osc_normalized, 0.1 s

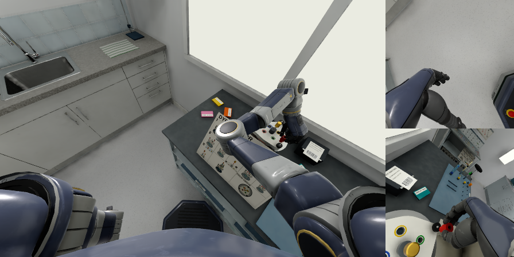R 436 -417 1044, -2 4 -100, -79 -61 -1, 12, tips 15 31 124, 24 56 125, 6 60 126, -10 43 56, -22 42 51. L 29 467 594, -38 -44 -81, -38 -72 57, 96, tips 15 12 123, 21 -106 124, 4 -106 125, -13 -107 122, -28 -104 102. Base. Camera 105 4 1570, 57 2 -82, 4 -100 0

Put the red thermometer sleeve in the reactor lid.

[0.138, 0.058, -0.010, 0.003, 0.004, -0.099, 1.00, 0.000, 0.000, 0.000, 0.000, 0.000, 0.000, 0.000, 0.000, 0.000, 0.000, 0.000, 0.000, 0.000, 0.000, 0.000, 0.000, 0.000, 0.000, 0.000, 0.000, 0.000, -1.00, 0.000, 0.000, 0.000, 0.000, 0.000, 0.000, 0.000, 0.000, 0.000, 0.000, 0.000, 0.000, 0.000, 0.000, 0.000, 0.000, 0.000, 0.000]
